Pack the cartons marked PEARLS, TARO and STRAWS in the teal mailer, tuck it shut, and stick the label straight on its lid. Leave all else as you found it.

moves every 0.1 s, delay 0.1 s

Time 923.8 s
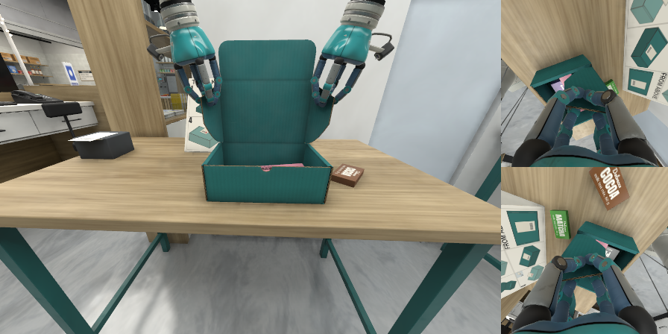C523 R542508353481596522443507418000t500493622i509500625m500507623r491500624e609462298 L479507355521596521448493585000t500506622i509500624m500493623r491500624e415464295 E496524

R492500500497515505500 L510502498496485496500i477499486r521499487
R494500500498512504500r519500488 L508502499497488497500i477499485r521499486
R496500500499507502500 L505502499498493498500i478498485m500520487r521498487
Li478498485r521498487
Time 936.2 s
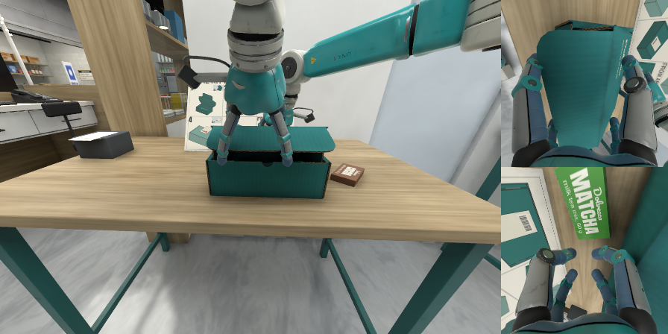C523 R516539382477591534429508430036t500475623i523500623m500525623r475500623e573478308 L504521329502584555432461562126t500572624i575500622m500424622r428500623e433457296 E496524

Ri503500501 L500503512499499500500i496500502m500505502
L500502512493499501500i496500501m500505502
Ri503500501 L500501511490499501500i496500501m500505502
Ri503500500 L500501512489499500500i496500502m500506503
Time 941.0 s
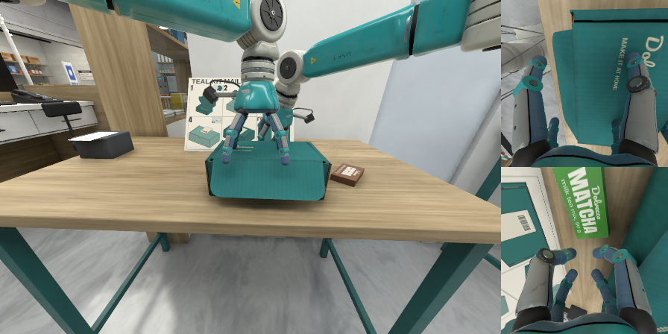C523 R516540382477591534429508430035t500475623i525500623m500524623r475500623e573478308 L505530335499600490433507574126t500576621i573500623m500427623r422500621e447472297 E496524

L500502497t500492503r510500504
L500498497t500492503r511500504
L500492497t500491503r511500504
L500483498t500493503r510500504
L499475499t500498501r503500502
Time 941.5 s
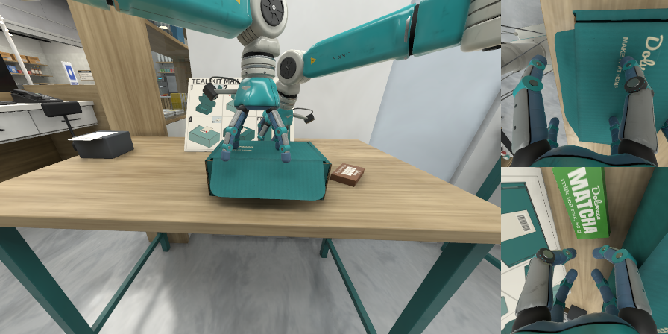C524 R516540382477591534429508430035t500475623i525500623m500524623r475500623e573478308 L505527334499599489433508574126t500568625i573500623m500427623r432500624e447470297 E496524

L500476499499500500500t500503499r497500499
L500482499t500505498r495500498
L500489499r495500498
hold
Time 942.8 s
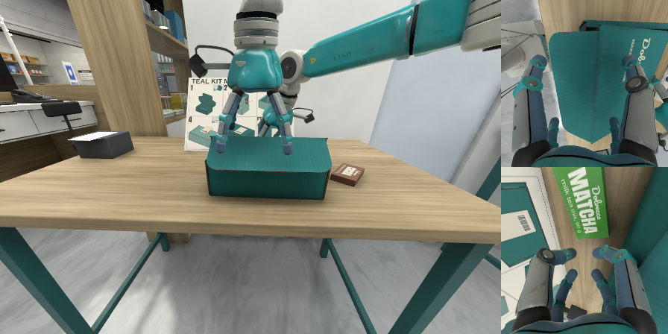C523 R516540382477591534429508430035t500475623i525500623m500524623r475500623e573478308 L504520328501598518433487573126t500573623i573500623m500427623r428500623e435461297 E496524

L499508490519500499500
L499509491519500499500
L498510493518500499500e502499500
L499508499511500499500e504500500
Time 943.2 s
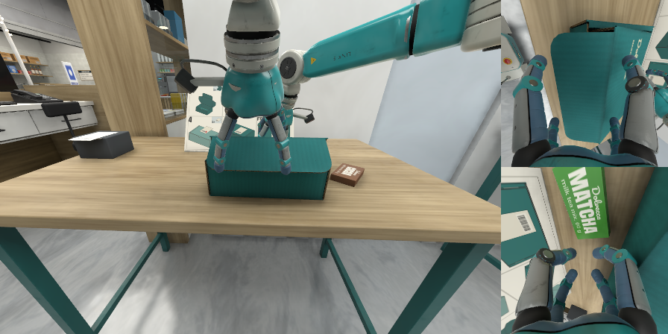C523 R516540382477591534429508430035t500475623i525500623m500524623r475500623e573478308 L503525324503587548433466566126t500573623i573500623m500427623r428500623e432458297 E496524

L501504505504500500500
L501500508503500500500
L501498507505500500500
L501496508506500500500
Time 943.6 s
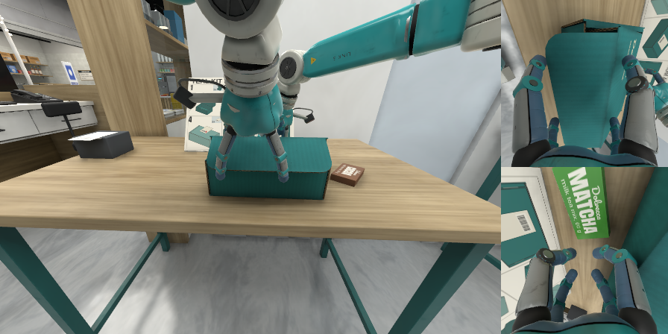C524 R516540382477591534429508430035t500475623i525500623m500524623r475500623e573478308 L503526327504583556433460563126t500573623i573500623m500427623r428500623e433459297 E496524

L501494510505500500500
L501494512
L500495513498500500500
L501496513493500500500i499500501m500501501
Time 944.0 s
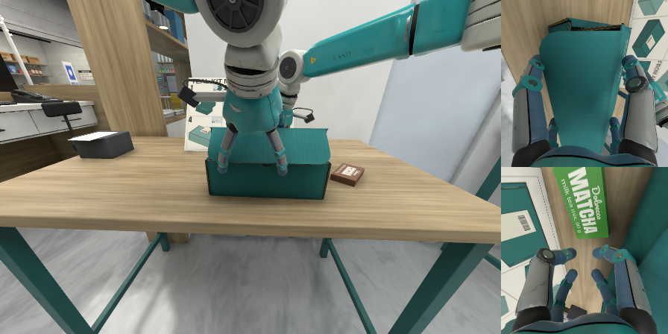C523 R516540382477591534429508430035t500475623i525500623m500524623r475500623e573478308 L504525331503579561433457560126t500573623i573500623m500427623r428500623e433458297 E496524

L501495512490500500500
Rm500501501 L501495511488500500500
L501496511487500501500i497500501
L501498511487500501500t500498501m500503501r502500501
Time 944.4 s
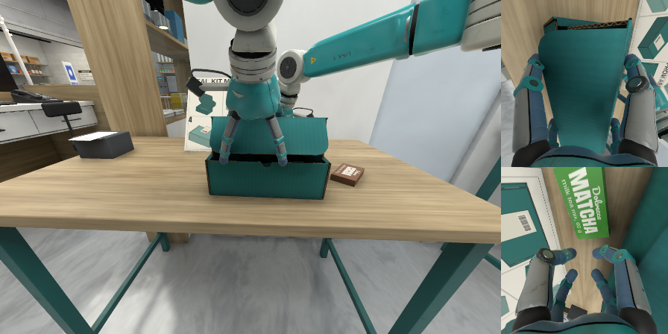C523 R516539382477591534429508430035t500475623i524500623m500524623r475500623e573478308 L504523337503588547433467567126t500575622i575500622m500425622r425500622e434459297 E496524

L501499511487500501500t500496502i496500502m500504502r504500503
L500501512486500501500m500504502r506500503
Rm500501500 L501503512486499501500t500493503i495500502m500505502r508500504
Ri501500500 L501504512486499501500t500492504r510500504
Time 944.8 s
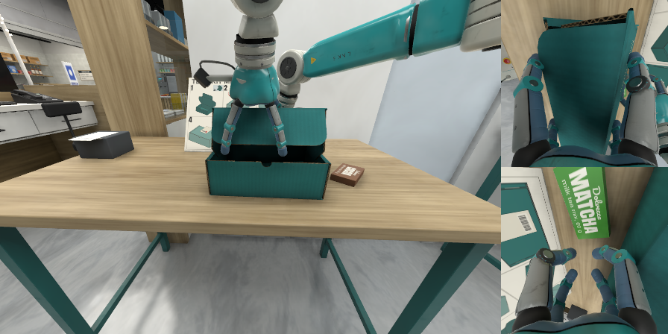C523 R516539382477591534429508430036t500475623i524500623m500525624r475500623e573478308 L504522341502595531434478572126t500578621i575500623m500425623r421500621e438462297 E496524

L501505511485500501500t500490504i495500502r511500505
L500505509487500501500t500489504m500505502r512500505
L500505506489500500500i496500501m500505501r512500504
L500504502t500490503i496500501r512500504
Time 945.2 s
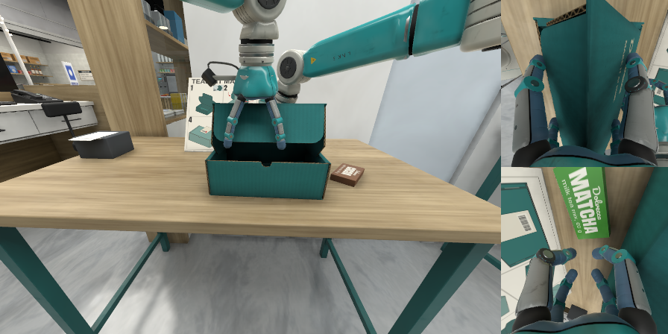C523 R516539382477591534429508430036t500475623i524500623m500525623r475500623e573478308 L504523346501599517434488574126t500575622i573500623m500427623r424500622e444464297 E496524

Ri502500500m500501499 L500503499496500500500r510500503
Li498500501
L500502498t500495502m500502501
Li499500501r506500502
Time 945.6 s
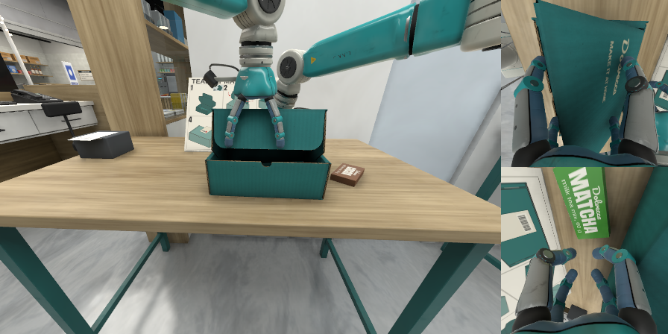C523 R516539382477591534429508430035t500475623i525500623m500524622r475500623e573478308 L504523346501599512434492575126t500571624i571500624m500429623r429500624e446466297 E496524

Rm500502501 L500504498t500496502m500501501
L500506498500500500500r505500502
Rm500502501 L500507498t500497501i499500500
L499508497500500500500t500498501r503500501
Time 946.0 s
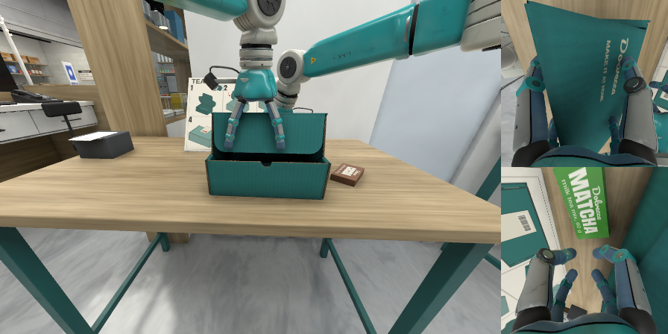C523 R516539382477591534429508430036t500475623i525500623m500525623r475500623e573478308 L505525346501599513434491575126t500570624i572500624m500428623r430500624e446466297 E496524

L499510498t500498500
L499509498t500499500m500502501r502500501
L499508499r502500501
L499508500497500501500t500499501m500502501r502500501
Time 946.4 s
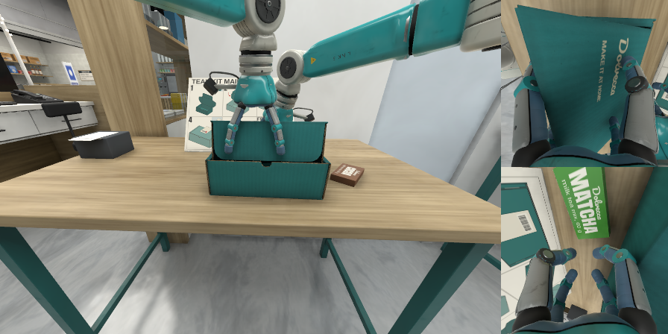C523 R516539382477591534429508430036t500475623i525500623m500525623r475500623e573478308 L505527346502599514434490574126t500571623i573500623m500427623r429500624e445467297 E496524

Lt500499501r502500501
Ri501500500
L499507500r502500501
Ri501500501
hold
Lr502500501
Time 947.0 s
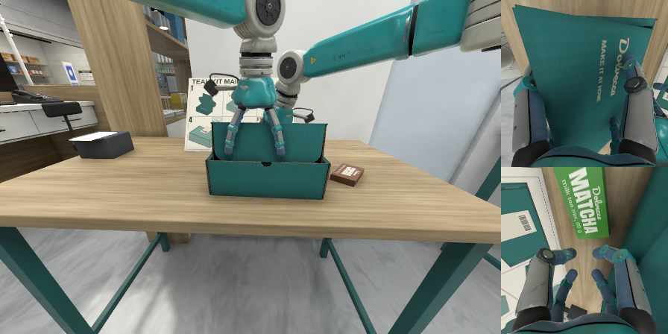C523 R516539382477591534429508430036t500475623i525500624m500525623r475500623e573478308 L505527346501599514434490575126t500573623i573500623m500427623r428500623e445467297 E496524

hold
L499507499t500498500
Ri500500499 L499509499
L499509498
L499507497496500501500t500498501
Ri501500500 L499507497
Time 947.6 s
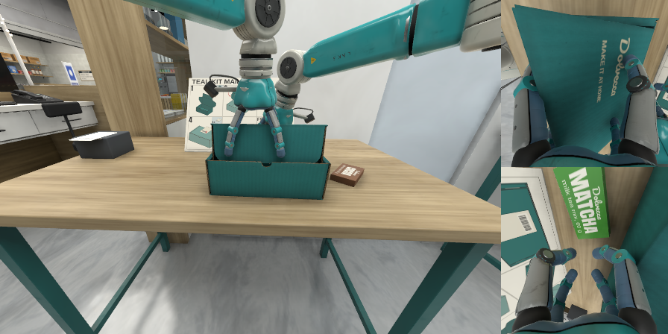C523 R516539382477591534429508430036t500475623i524500623m500525623r475500623e573478308 L505528346502599515434490574126t500573622i573500623m500427623r427500623e445467297 E496524

Lm500503500
Li497500501
hold
Lt500497502m500503501
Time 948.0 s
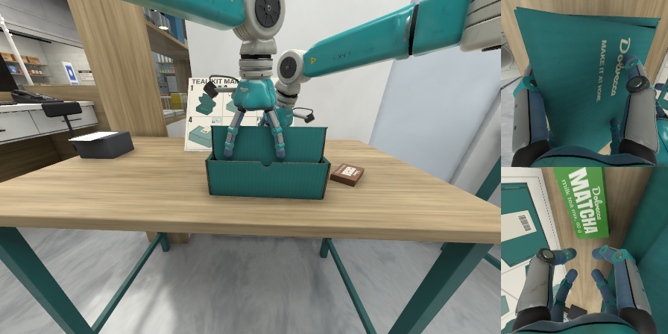C523 R516539382477591534429508430036t500475623i524500623m500525623r475500623e573478308 L505528345501599514434490575126t500573623i573500623m500428623r426500623e444468297 E496524

hold
Ri502500501 Lr504500501
Rm500501501 L499504498
L499500495502500500500
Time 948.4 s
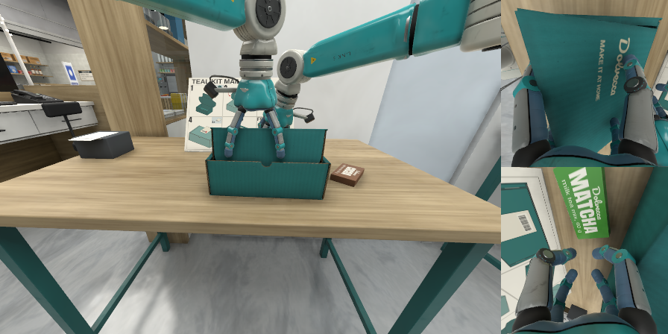C523 R516539382477591534429508430036t500475623i525500623m500525623r475500623e573478308 L505528345501599514434490575126t500573623i573500623m500428623r427500623e445468297 E496524

L499495491506500500500m500502502r504500502
L499491485502500500500t500497501r504500502
Ri499500500 L499490482497500500500i499500501m500501501r502500501
L500493485494500500500t500501499i501500500m500499500r499500500
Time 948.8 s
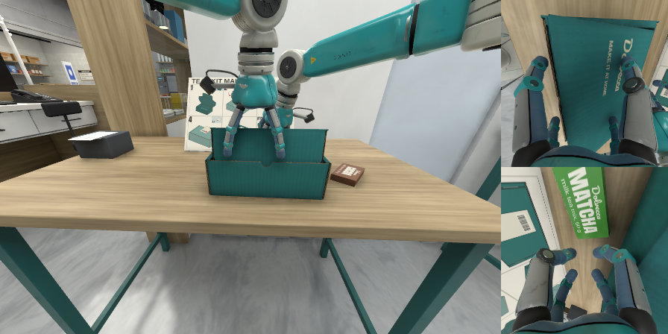C523 R516539382477591534429508430036t500475623i526500624m500525624r475500623e573478308 L504525340501598518434487574126t500570624i571500624m500429624r430500624e440464297 E496524

Ri499500499m500500499 L499498489492500501500t500502499i502500499m500498499r498500499
L500502492491500501500t500502499r498500499
L500505494490501501500
L500506496490500501500
